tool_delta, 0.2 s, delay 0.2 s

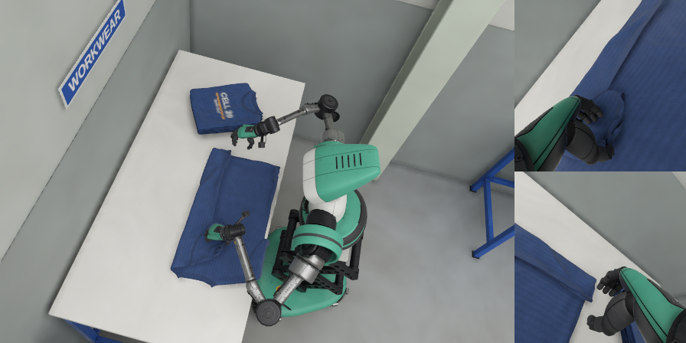R 131 1659 1158, -5 100 1, -97 -5 25, 50, tips 15 14 125, 21 79 125, 4 79 125, -12 80 122, -27 81 109. L 55 1771 729, 14 98 -10, 82 -18 -55, 55, tips 15 -12 125, 21 -82 126, 4 -82 125, -12 -82 121, -28 -85 109. Base. Camera 2623, 10 85 52, 99 -12 0

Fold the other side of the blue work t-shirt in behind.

R500500500500500500501t500500500i500500500m501500500l499500500 L488470495500500500499t500501500i500500500m500500500r499500500l499500500 B472501499
